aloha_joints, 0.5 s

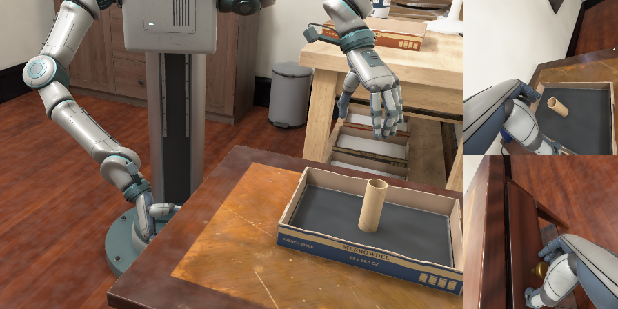R joints 40 26 105 73 -130 -18 132, 583 60 38, 19 96 -21, 64 -29 -71, 63, tips 14 8 122, 21 87 123, 4 87 123, -13 87 119, -28 88 105. L joints 138 61 35 93 63 62 -140, 619 396 337, 1 0 -100, -92 -40 -1, 90, tips 15 5 122, 21 -99 121, 4 -100 123, -13 -101 120, -28 -98 100. Torso joints 603. Camera 1372 97 658, -88 7 -46, 5 100 5
[2.403, 1.056, 0.604, 1.622, 1.103, 1.086, -2.451, 0.96, 0.015, 0.005, 0.122, 0.021, -0.099, 0.121, 0.004, -0.100, 0.123, -0.013, -0.101, 0.120, -0.028, -0.098, 0.100, 0.695, 0.460, 1.825, 1.279, -2.261, -0.318, 2.299, 0.68, 0.014, 0.008, 0.122, 0.021, 0.087, 0.123, 0.004, 0.087, 0.123, -0.013, 0.087, 0.119, -0.028, 0.088, 0.105, 0.603]

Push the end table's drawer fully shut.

[2.409, 1.084, 0.622, 1.646, 1.081, 1.119, -2.469, 0.96, 0.015, 0.005, 0.122, 0.021, -0.098, 0.121, 0.004, -0.100, 0.123, -0.013, -0.101, 0.120, -0.028, -0.098, 0.101, 0.706, 0.358, 1.842, 1.189, -2.287, -0.346, 2.315, 0.67, 0.017, 0.010, 0.122, 0.021, 0.086, 0.123, 0.004, 0.087, 0.123, -0.013, 0.087, 0.119, -0.028, 0.088, 0.105, 0.603]
